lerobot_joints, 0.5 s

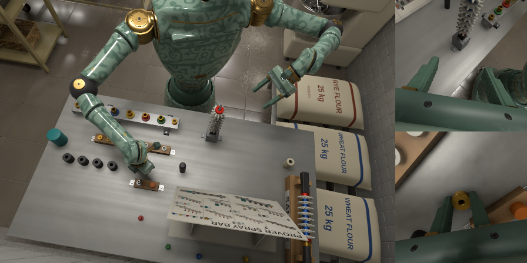R joints 85 56 -85 88 -129 97 -124, 536 -358 19, -1 0 -100, 80 60 -1, 27. L joints 87 65 -63 125 -90 74 -46, 438 146 234, 11 -70 -70, -99 -15 -1, 70. Torso joints 256. Base. Camera 850 -275 1029, -38 17 -91, 27 96 6
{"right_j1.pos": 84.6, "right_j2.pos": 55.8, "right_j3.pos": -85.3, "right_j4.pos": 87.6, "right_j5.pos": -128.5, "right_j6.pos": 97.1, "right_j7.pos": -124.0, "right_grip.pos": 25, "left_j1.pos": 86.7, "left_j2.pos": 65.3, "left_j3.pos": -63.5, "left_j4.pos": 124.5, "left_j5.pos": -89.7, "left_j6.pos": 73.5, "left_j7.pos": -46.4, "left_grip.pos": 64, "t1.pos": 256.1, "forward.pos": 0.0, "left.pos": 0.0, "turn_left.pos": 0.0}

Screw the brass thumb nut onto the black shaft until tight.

{"right_j1.pos": 92.0, "right_j2.pos": 55.6, "right_j3.pos": -83.9, "right_j4.pos": 96.2, "right_j5.pos": -130.1, "right_j6.pos": 108.4, "right_j7.pos": -115.3, "right_grip.pos": 0, "left_j1.pos": 86.8, "left_j2.pos": 65.3, "left_j3.pos": -63.4, "left_j4.pos": 124.6, "left_j5.pos": -89.6, "left_j6.pos": 73.6, "left_j7.pos": -46.4, "left_grip.pos": 64, "t1.pos": 255.7, "forward.pos": 0.0, "left.pos": 0.0, "turn_left.pos": 0.0}
